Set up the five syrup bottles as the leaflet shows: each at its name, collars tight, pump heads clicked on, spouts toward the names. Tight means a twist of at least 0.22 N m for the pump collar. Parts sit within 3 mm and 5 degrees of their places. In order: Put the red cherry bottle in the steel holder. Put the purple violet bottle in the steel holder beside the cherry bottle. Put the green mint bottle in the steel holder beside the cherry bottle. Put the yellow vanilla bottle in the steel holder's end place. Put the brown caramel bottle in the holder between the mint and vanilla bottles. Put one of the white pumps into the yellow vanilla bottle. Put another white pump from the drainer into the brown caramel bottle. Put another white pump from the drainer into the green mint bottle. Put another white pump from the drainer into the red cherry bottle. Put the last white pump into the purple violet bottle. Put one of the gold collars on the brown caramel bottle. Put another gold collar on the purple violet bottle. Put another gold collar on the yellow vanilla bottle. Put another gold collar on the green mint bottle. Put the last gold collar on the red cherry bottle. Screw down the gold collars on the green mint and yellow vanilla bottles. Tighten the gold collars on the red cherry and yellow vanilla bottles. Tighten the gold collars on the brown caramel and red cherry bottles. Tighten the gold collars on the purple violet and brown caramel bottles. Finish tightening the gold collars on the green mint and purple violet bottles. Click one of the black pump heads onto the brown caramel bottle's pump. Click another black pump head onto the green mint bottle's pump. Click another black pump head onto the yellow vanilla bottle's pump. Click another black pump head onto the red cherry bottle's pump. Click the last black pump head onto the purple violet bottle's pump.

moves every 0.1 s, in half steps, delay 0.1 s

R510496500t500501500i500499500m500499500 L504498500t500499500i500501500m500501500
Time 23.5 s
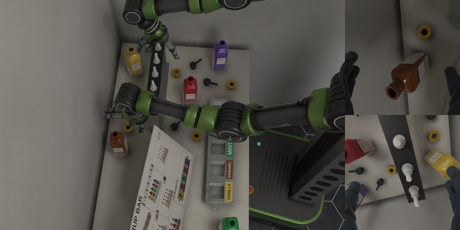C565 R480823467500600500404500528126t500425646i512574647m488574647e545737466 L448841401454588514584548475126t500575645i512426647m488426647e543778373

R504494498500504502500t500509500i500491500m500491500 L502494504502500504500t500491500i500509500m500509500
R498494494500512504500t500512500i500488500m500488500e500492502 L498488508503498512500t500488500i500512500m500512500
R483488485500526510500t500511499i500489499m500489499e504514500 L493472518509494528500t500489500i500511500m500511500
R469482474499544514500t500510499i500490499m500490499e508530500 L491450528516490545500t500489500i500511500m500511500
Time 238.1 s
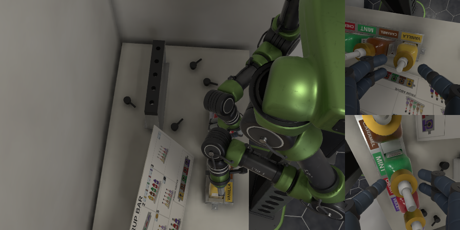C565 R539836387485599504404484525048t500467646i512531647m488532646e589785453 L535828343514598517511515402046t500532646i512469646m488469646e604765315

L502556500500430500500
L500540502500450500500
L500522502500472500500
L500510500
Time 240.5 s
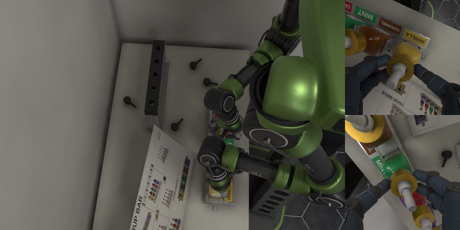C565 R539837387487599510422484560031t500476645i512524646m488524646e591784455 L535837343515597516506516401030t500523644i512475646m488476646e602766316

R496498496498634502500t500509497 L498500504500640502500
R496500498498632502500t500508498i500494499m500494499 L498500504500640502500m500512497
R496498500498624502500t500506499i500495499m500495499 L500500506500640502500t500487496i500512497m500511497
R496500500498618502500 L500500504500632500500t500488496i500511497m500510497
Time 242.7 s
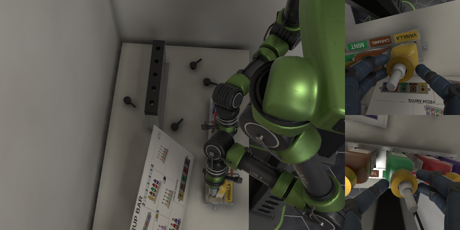C565 R539837387494599516470483594041t500471646i512528647m488530647e594784458 L535837343517598513485516402040t500529645i512471647m488472646e601765312

R504500502498364498500 L502498498500386498500
R502498504500362498500 L502500498500428498500m500499500
R502498504500386498500
R502500502500430498500
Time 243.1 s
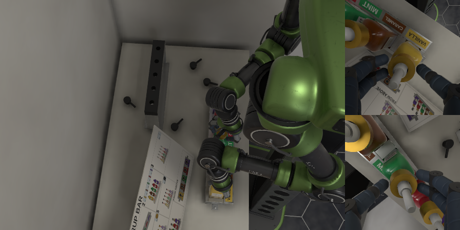C565 R539837388485599507412484545042t500470646i512528647m488530647e590784454 L535837343507598521544516411041t500530646i512471647m488471646e605766325

R502500500500470498500
hold
hold
hold
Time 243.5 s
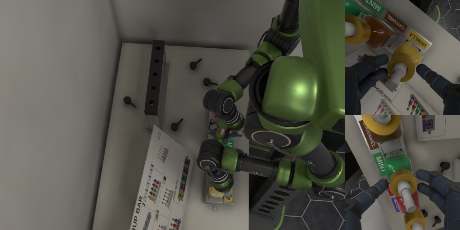C565 R539837387485599503404485525042t500470646i512528647m488530647e589784453 L535837343507597521545515412042t500530646i512471647m488471646e605766325

Rt500504500i500496500m500496500 Lt500495500i500505500m500504500
Rt500505500i500495500m500495500 L500500502500502500500m500505500
R500500500500502502500m500495500
R500500500500510502500t500508498i500494499m500494499 L500500502500510500500t500493498i500505499m500504499
R498500498500546500500t500514495i500489497m500490497 L498500502500546500500t500488496i500509497m500507498
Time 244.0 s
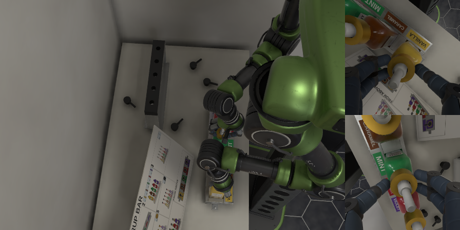C565 R539837387485599504405484525034t500474646i512525647m488525647e589784453 L535837343508597521544515412034t500526646i512475647m488475646e605766325

R498500498500588500500t500516494i500488496m500489496 L496500502500590500500t500490496i500507497m500506498
R496500496500622500500t500512496i500490497m500491497 L496500502500624500500t500491498i500507498m500506499
R496500496500636500500t500512497m500491498 L496498502500636502500t500492498m500505499
R496500496498636500500 L496498504500640502500t500490497i500509498m500506498
